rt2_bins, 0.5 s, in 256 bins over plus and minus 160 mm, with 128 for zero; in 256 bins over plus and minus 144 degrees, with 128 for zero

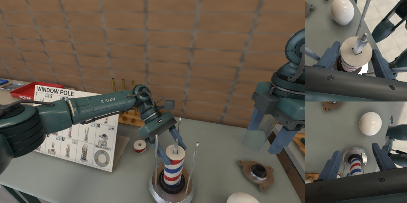R 330 -310 290, -1 0 -100, -100 9 1, 64. L 397 -119 177, -61 -45 -65, -59 81 -1, 64. Base. Head -8 32. Camera 118 -12 545, 84 -12 -53, -14 -99 0

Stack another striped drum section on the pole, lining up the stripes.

0 128 128 128 128 128 128 106 152 145 149 129 128 128 106 128 128 128 128 128
